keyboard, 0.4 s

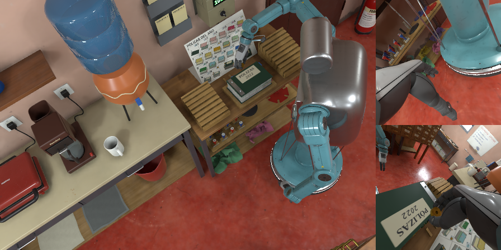R 67 1436 1153, 1 100 0, -64 1 -77, 22, tips 15 28 124, 24 65 125, 6 66 125. L 271 1921 537, 4 99 -14, 31 -14 -94, 96, tips 15 12 123, 21 -106 124, 4 -106 125. Base. Camera 2327, -15 87 48, 99 17 0

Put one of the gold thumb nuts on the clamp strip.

R> a54 f10 s53 q15 x15 index 0 -1 0
